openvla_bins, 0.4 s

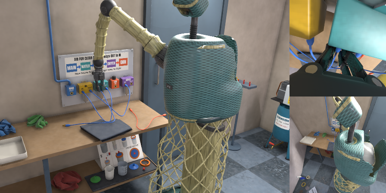R -373 -62 2228, 1 95 32, 86 -17 48, 16. Base. Camera 1774, 3 -93 -36

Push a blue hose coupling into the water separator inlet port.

130 122 125 128 128 128 137 128 128 128
